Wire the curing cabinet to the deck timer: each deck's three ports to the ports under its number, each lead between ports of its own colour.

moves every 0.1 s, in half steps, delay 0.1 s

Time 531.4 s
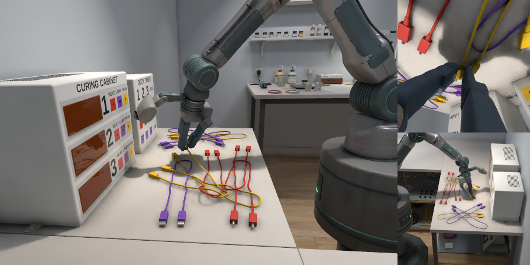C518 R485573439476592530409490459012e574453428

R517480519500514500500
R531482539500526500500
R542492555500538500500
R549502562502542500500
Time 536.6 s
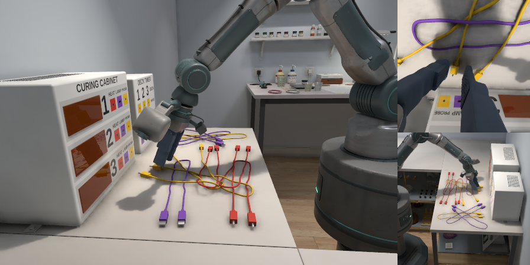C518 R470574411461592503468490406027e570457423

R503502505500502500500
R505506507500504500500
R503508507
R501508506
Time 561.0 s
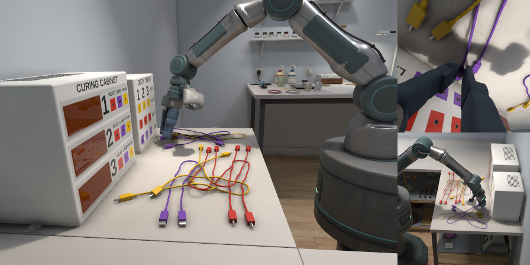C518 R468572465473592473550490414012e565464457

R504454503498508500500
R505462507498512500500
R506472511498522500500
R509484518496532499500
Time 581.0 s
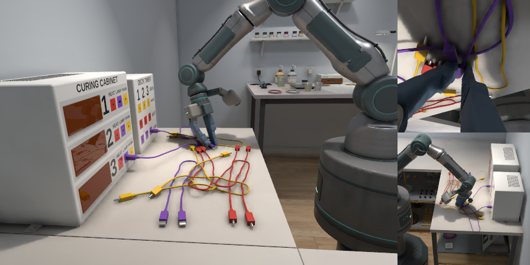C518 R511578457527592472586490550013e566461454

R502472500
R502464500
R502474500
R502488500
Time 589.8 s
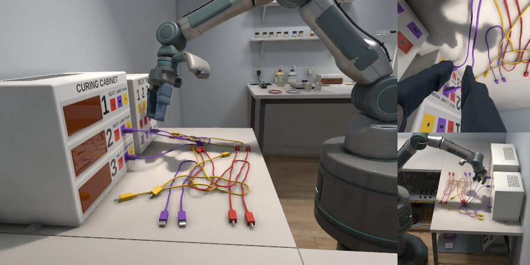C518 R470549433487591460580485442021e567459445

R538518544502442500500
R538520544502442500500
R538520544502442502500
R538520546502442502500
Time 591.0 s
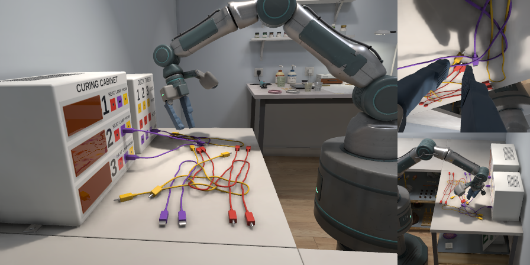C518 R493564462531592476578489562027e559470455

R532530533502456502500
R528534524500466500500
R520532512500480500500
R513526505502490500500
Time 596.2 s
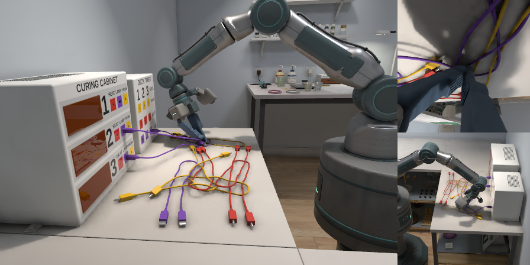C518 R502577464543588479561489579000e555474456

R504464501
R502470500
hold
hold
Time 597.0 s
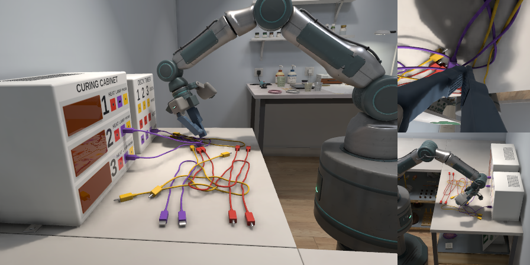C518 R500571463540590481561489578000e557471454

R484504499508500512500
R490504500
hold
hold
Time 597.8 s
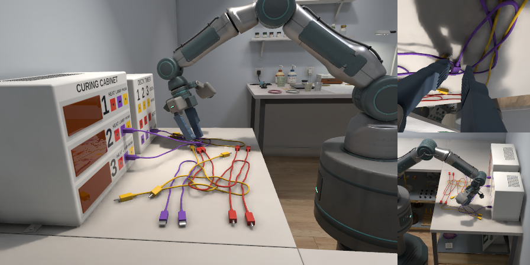C518 R498572463535592484562490578026e558470453

R540480453480502519484
R549482446475502524500
R546496454474502521482
R533514468479502516500
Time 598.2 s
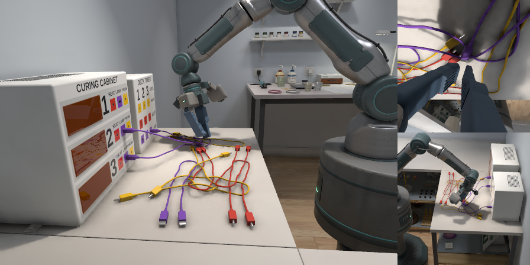C518 R506570453522592468563512577004e569458452

R520524479484502511500
R508528489
R500526498498500502500
R495516505
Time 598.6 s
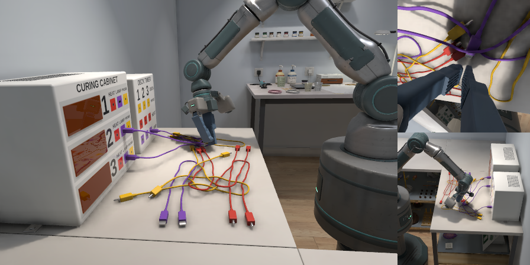C518 R508576450517591461562521575004e570459454

R492506509
R490500512
R485498513
R483496515
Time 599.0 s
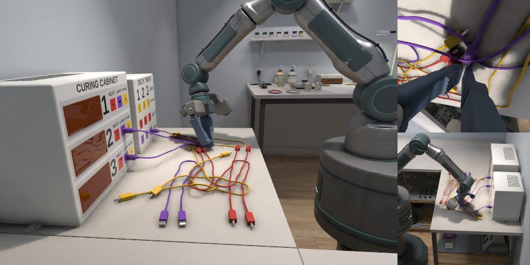C518 R506577452517591461562521575004e567461455

R485498513
R485498513
R487498514
R485496513
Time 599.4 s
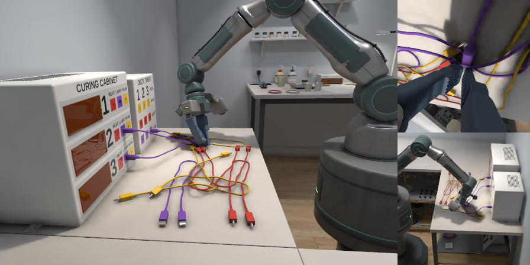C518 R502577455517591462562521576004e565463457

R488496512
R495494505
R507488497500500500506
R511474494507502493500
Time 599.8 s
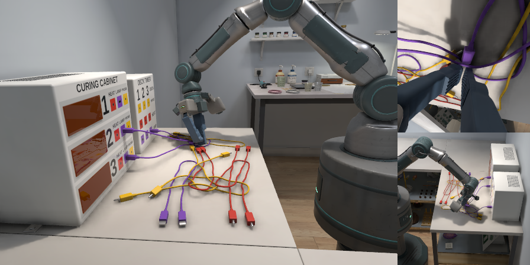C518 R501576457517591462562521576004e565464457

R509464498517504487516
R489466516522504482500
R466476540522504480506
R456500559522504480500
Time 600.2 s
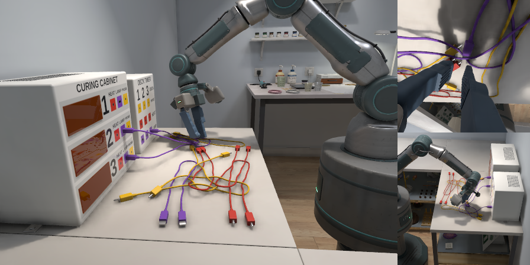C518 R498570460527593474566502575026e562466455

R460518562519504483500
R478516539512502490500
R495504515
hold
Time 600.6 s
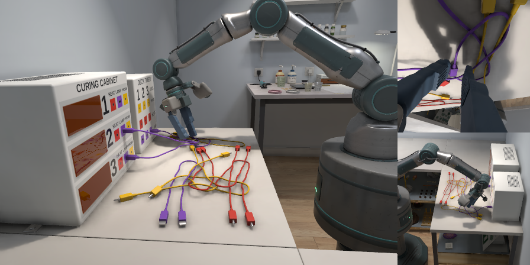C518 R492573469534592482567489573026e555475457

hold
hold
hold
R500498498
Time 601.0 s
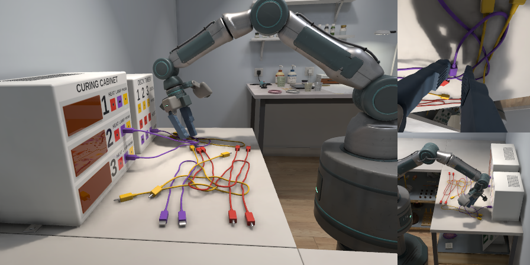C518 R492573469534592482567489573026e555475457

hold
hold
R502498500
hold
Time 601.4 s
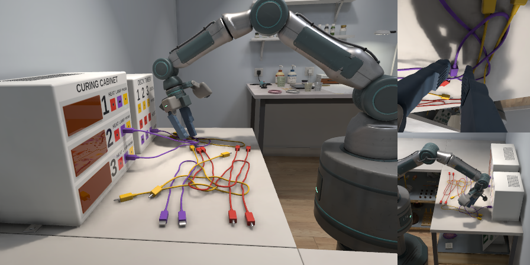C518 R492573468534592482567489574026e555475457

hold
R508502491497506504496
R514508482495510505500
R513510484495508503500
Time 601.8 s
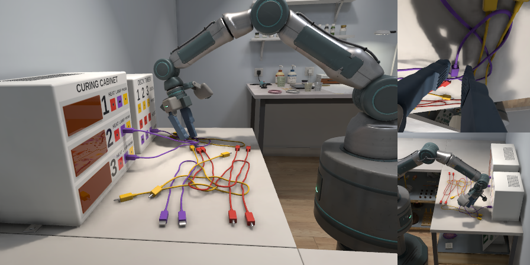C518 R493574467532593479570492571022e556473457

R508512489
R507514493
R507512493
R507510493
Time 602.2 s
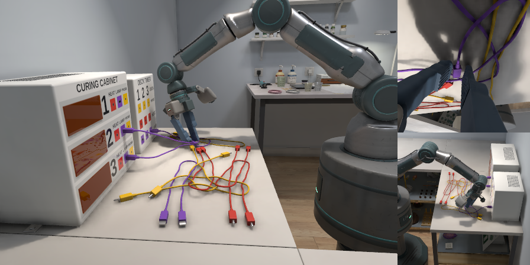C518 R495577465531592478571493570022e556473456

R507508493
hold
hold
R502498500500500500478
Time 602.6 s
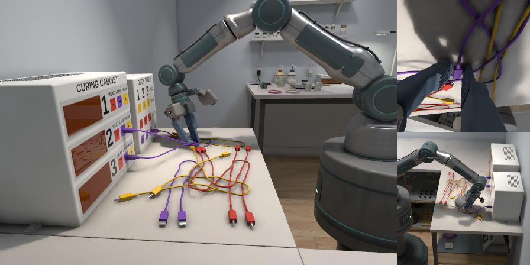C518 R495579464531592478571493570022e556473456

hold
hold
hold
hold
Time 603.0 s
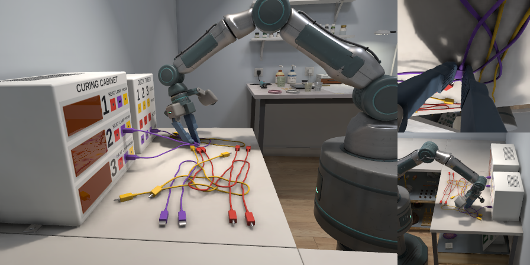C518 R495579464531592478571493570014e556473456

hold
R502496500
R499490504
R494482509
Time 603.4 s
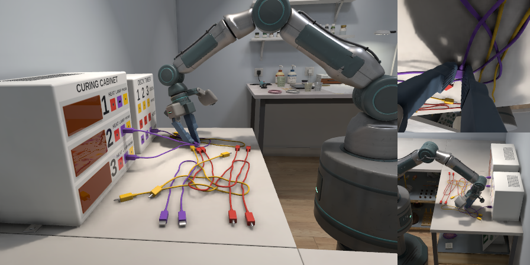C518 R495578464531592478571493570014e556473456

R482472521
R472466529
R479476523
R494490509
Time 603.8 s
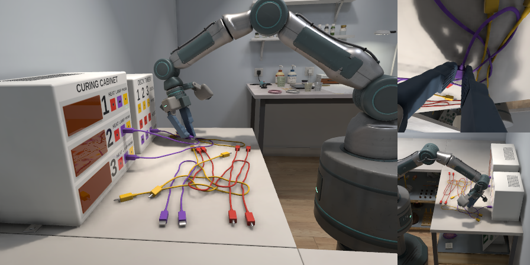C518 R490573469531592478571493570014e555476458

hold
hold
R502478498500504500500
R500458498500508500500
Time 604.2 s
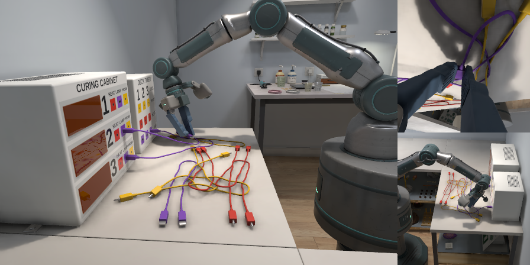C518 R490571469531592478571493570014e555476458

R498452498500520500500
R497458495498532498500
R495468493499544496500
R494474489499554494500
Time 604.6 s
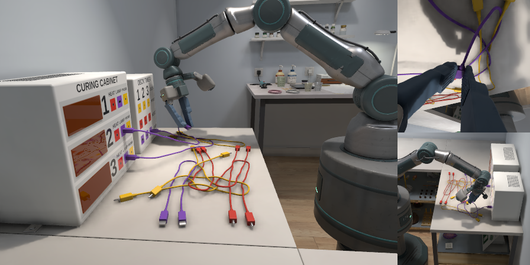C518 R489563468527592471585491552014e558472459

R492480488497560495500
R492482490495560495500
R492484490495560495500
R490486488497560495500
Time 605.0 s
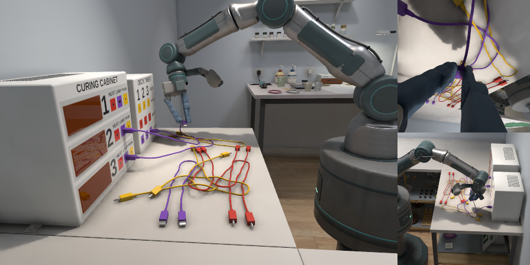C518 R487560465515590460599488510014e562468461

R490488490496560497500
R489488492494560497500
R489488492494560499500
R489490492494560499500
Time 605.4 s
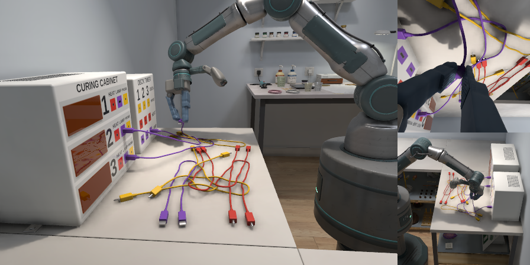C518 R484558463497589454593485466014e568462461

R489490492494560499500
R489490494494560499500
R489490494494560501500
R487490493494560501500
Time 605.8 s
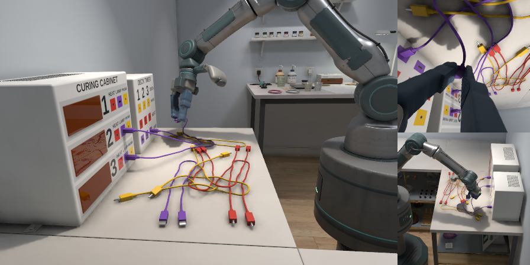C518 R481556462477587456569482429014e575456459

R487490493496560501500
R485490495496560501500
R484490497495560503500
R482492497495558503500
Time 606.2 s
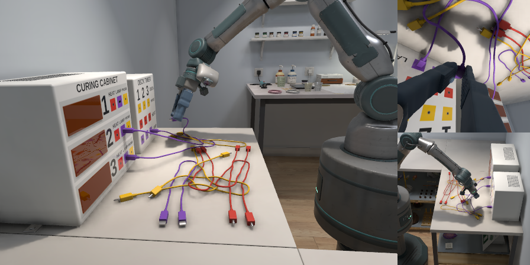C518 R477555461459585467531479407014e581450454

R480492498495552503500
R476494499497544504500
R463496501497532504500
R451502503500522502500
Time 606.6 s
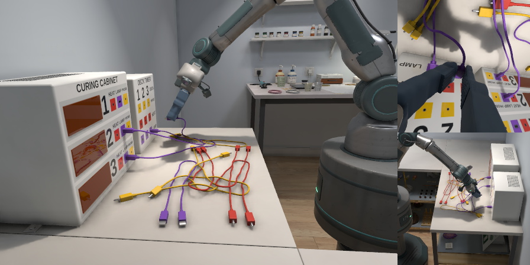C518 R471554460448583480499477403014e582449450

R444516506500512502500
R448532506
R463548503
R477558502
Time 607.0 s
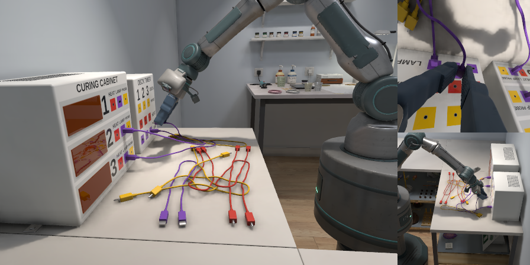C518 R460561461447583483494476403014e572456452

R492550500
R500534502
R502514500
R502504500
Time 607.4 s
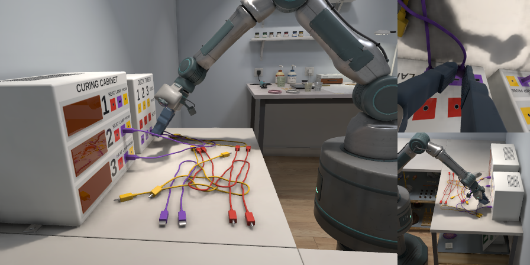C518 R459570462446583483495477403014e568460453

hold
hold
hold
hold
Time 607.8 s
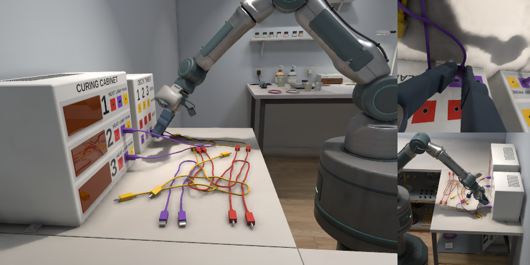C518 R459570462447583483495477403014e568460453

R504496501
hold
hold
hold
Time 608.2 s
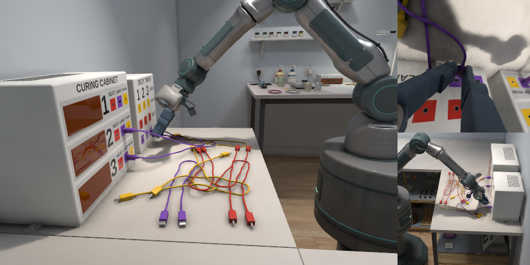C518 R459570462447583483495477403014e568460453

R496496499
R490498498
R490498498
R492496500
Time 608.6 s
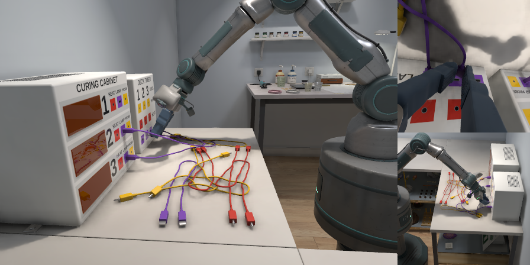C518 R457570461447583483495477403014e567461452

R491496502
R491498502
R494498501
hold
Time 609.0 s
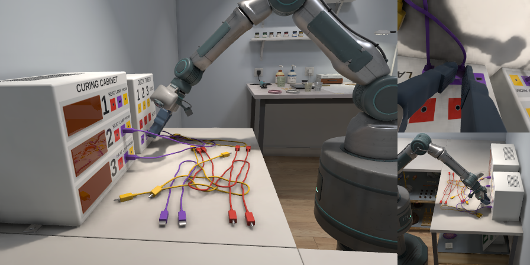C518 R456570462447583483494477403013e566461453

hold
R492498500
R488498500
R485498501
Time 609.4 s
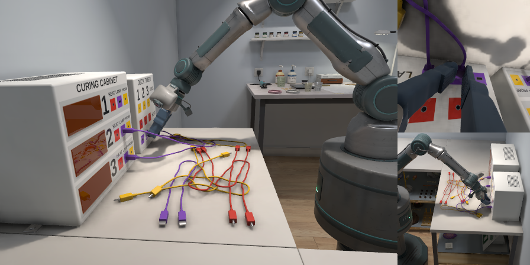C518 R455570462447583483494477403013e565462453

R482496501
R479498502
R477498502
R481498503
